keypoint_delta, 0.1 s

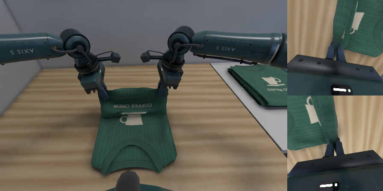R 62 350 410, -19 97 11, -11 -14 98, 8. L -140 349 391, 18 97 14, 8 13 -99, 8. Base. Head -5 42. Camera 463, 0 67 74, 100 0 0

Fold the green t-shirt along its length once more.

R497523532502499491503503482 L497523533501498490502502482 B500500500
